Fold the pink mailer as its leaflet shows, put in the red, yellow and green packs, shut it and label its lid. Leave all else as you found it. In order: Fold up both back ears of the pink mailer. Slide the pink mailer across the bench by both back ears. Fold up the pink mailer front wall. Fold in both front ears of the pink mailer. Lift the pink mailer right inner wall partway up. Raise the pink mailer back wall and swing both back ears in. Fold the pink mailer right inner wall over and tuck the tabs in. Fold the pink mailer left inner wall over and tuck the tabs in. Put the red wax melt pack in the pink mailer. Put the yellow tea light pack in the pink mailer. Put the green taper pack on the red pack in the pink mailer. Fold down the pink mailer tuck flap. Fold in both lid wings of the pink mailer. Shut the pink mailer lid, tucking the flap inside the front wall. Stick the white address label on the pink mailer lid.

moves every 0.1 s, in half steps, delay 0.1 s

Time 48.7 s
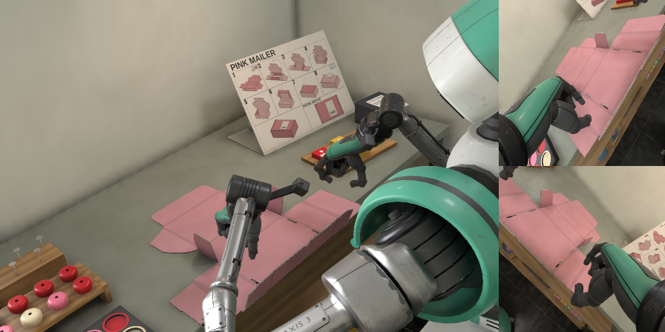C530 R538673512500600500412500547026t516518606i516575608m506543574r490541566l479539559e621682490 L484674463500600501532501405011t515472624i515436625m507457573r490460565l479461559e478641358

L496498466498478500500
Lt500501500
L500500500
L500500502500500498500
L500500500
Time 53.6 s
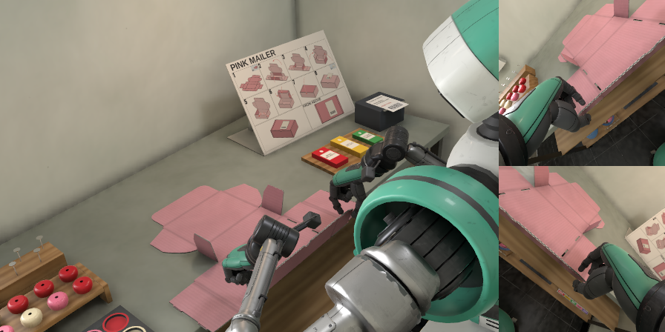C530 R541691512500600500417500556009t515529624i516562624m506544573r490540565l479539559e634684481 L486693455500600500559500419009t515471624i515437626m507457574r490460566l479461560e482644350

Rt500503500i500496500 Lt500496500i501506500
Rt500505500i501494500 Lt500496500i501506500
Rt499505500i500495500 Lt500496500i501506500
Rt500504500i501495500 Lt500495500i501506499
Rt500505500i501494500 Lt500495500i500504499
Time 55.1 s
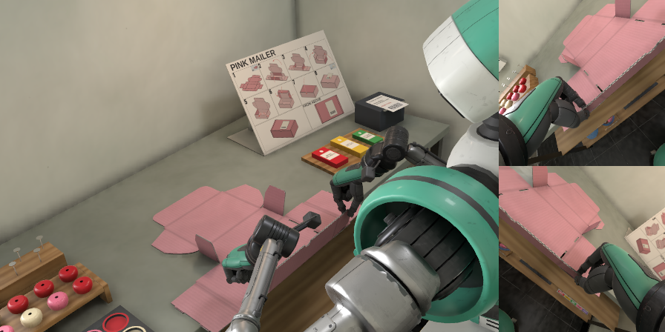C530 R541691512500600500417500556000t515538624i517551625m506544570r490540561l479539555e634684481 L486693454500600500559500419000t516463624i517449625m507457568r490460560l479460554e482643350

R500500502500486498500 L498500502500514500500
R497498504500472500500m500500497r499501498l500501498 L497498504500528498500
R495496505500464500500 L497498506500536498500t502479492m500499498r499499499l500499499
R495496505500462500500 L497498506500538498500
R493496505500462500500t502520492m500501498r500501499l500501499 L495498507500538500500
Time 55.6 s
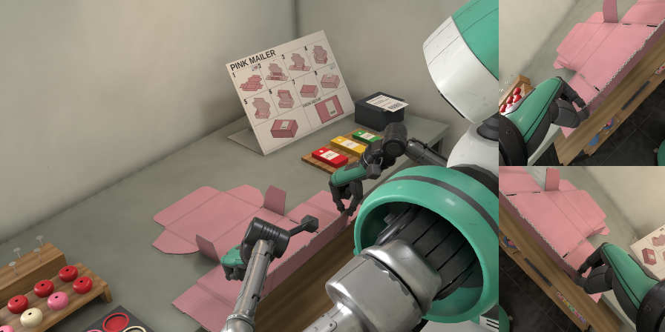C530 R540691512500600500409500541000t516538624i517551625m506544565r490541558l479540552e634682484 L485692455500600500545500410000t516462624i517449625m507456564r490459557l479460552e482641349

R491496505500462502500 L495496509500538500500m500499499r500499499l500499499
R491496505500462502500 L495496509500538498500
R489496506500462500500r500501499l500501499 L495496511500538498500
R487494506498464500500 L496494513502538500500
R486494504498464500500 L496494515502536500500t499480492r500499500
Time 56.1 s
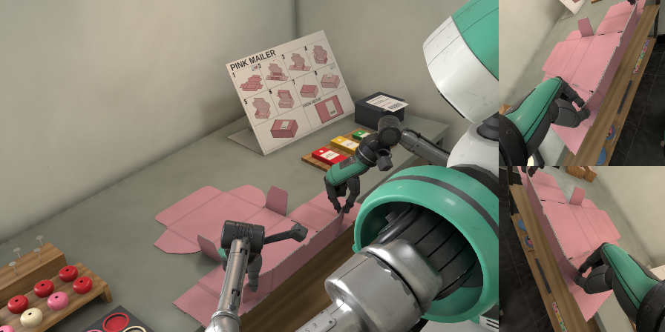C530 R538690514500600501400500508000t516538624i517551625m506545563r490542557l478541551e634679492 L484692457500600499512499401000t517462624i517449626m507455563r490458556l478458551e481638349

R486494502498464500500 L496494515500536498500
R484496502500464502500 L498494516500538498500
R484496502500462502500 L498496516500538500500
R484496500500462500500 L500496516500538500500
R484494498500464500500 L500496516500538500500
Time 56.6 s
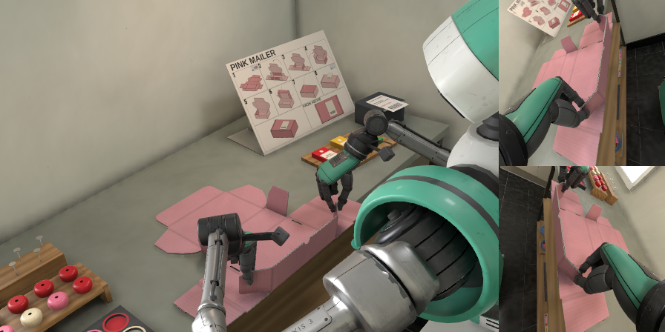C530 R534689515500600500403500475000t516538624i517551625m506545563r490542556l478542551e629676499 L483690462500600500479500402000t517462624i517449626m507455563r490457556l478458551e479640354

R483496496498464500500 L500494516500536498500
R483496496498462500500 L502496516500536498500
R483496496500462500500 L504496518500538500500e491506539
R483498496500464502500 L506498517500538500500
R483498492500464500500 L506496517500538500500
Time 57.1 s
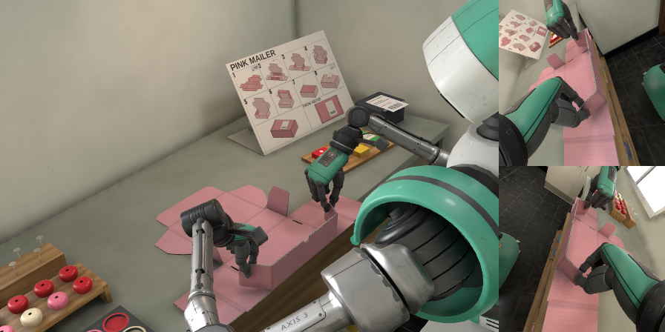C530 R530688514500600500417500445000t516538624i517551625m506545563r490542556l478542551e620672505 L483690466500600500448500414000t517462624i517449626m507455563r490457556l478458551e477643364

R483498490500464500500 L508496515500536500500
R483498490500462500500t500519492r500501500 L508498515500536500500
R484498488498464500500 L510500515500536500500
R486498486498464500500 L514500516500538498500
R486500484500462500500 L516500516500538500500
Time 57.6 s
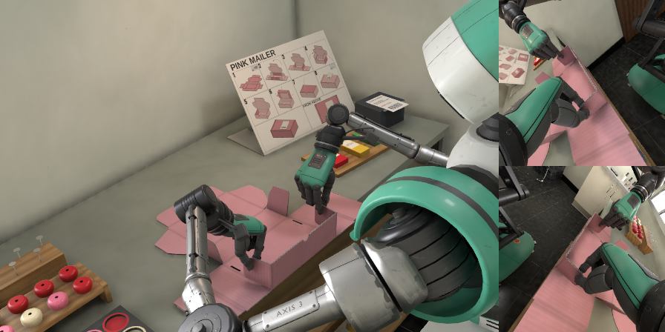C530 R525688512500600500439500421000t516539623i517552625m506545563r490543556l478542551e610669509 L485689470500600500423500436000t516461624i517449626m507455563r490457556l478458551e476645375

R486500482500462500500e470476518 L518500514500538500500
R487502476500464500500e474474517 L522500513498536500500
R490502473500464500500e478478515 L528502513498536500500
R493504463500466500500e481482511 L538504509500534500500
R497508460500470500500e487484510 L539506505500530500500
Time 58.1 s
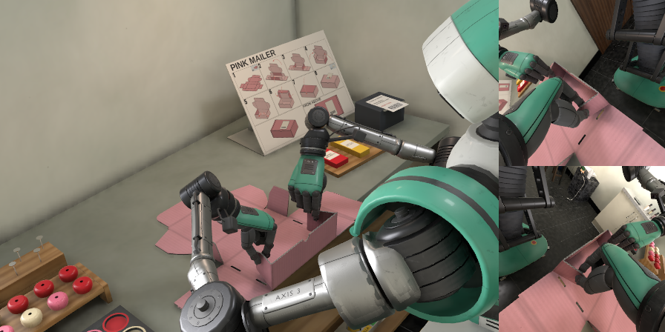C530 R522688506500600500469500405000t514539623i517551625m506545563r490543556l478542551e602664512 L491690474500600500406500465000t515461624i517449626m507455563r490457556l478458551e477646387

R498504472500482500500e493490505 L528504500500518500500
Rt504517493e498496502
R500500498498498500500 L502500500
hold
hold
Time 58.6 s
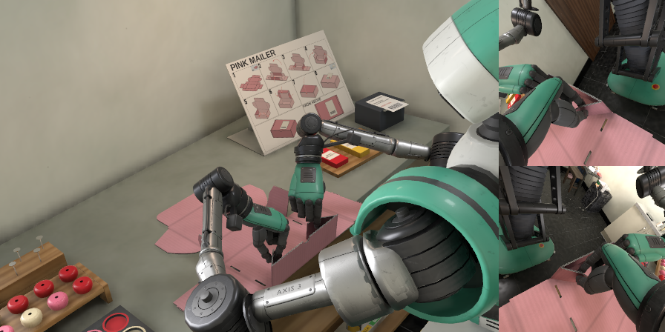C530 R521689501500600500483500401000t513540623i517551625m506545563r490543556l478542551e600661513 L496691475500600500402500479000t513461623i517449625m507455563r490457556l478458551e478647391

hold
hold
Rt505517493 L502498500
hold
Lt504482492
hold
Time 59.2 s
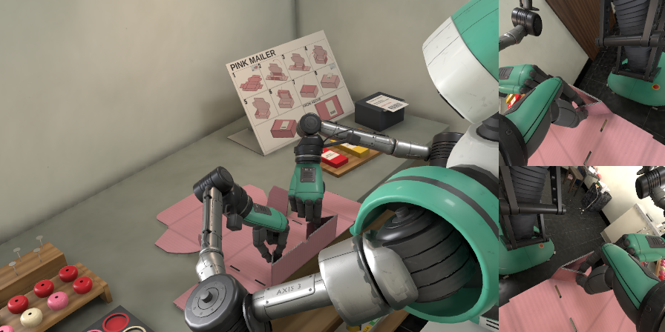C530 R521689501500600499483500401000t513540623i517551625m506545563r490543556l478542551e600661513 L496691475500600500402500479000t513461623i517449625m507455563r490457556l478458551e478647391

hold
hold
Rt506517493
L500498500500502500500t505482493
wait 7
Rt507517493 Lt506481493
hold
hold
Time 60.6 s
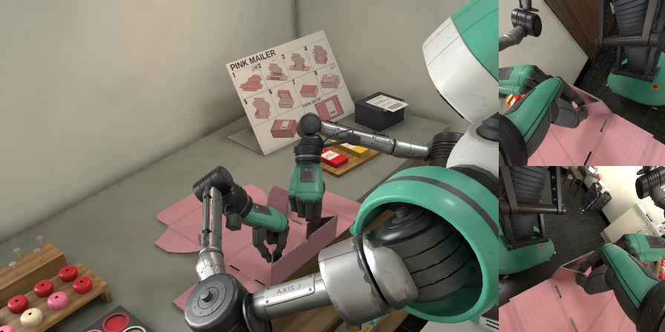C530 R521689501500600500483500401000t514540623i517551625m506545563r490543556l478542551e600661513 L496691475500600500402500479000t514461623i517449625m507455563r490457556l478458551e478647391

hold
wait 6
R502496514500514500500 L486496498500486500500
R504494530500526500500 L471494496500474500500t507481492
R507494535500530500500 L467492492500470500500
R508494531500530500500 L469494492500470500500
